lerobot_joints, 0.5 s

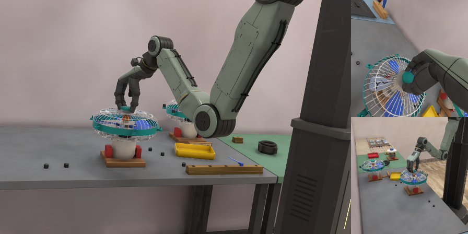R joints 9 15 114 2 -92 -3, 633 -55 213, 0 0 -100, 100 -8 0, 38, tips 20 27 149, 31 84 150, 8 85 150, -14 49 79. Torso joints 721. Base. Camera -369 885 466, 62 -76 -20, -75 -65 12
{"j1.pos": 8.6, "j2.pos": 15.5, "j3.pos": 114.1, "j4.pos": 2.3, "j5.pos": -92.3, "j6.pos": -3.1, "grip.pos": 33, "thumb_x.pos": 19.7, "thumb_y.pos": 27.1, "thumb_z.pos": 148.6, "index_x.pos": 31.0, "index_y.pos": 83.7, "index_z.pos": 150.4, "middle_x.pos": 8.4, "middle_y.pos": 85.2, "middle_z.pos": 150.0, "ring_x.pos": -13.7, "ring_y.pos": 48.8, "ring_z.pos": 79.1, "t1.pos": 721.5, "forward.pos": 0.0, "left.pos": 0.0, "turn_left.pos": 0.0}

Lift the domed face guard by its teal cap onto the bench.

{"j1.pos": 8.6, "j2.pos": 18.4, "j3.pos": 116.5, "j4.pos": 2.3, "j5.pos": -97.8, "j6.pos": -2.9, "grip.pos": 19, "thumb_x.pos": 21.4, "thumb_y.pos": 44.8, "thumb_z.pos": 144.6, "index_x.pos": 30.0, "index_y.pos": 72.2, "index_z.pos": 147.9, "middle_x.pos": 7.7, "middle_y.pos": 75.6, "middle_z.pos": 147.7, "ring_x.pos": -13.7, "ring_y.pos": 48.8, "ring_z.pos": 72.5, "t1.pos": 721.5, "forward.pos": 0.0, "left.pos": 0.0, "turn_left.pos": 0.0}
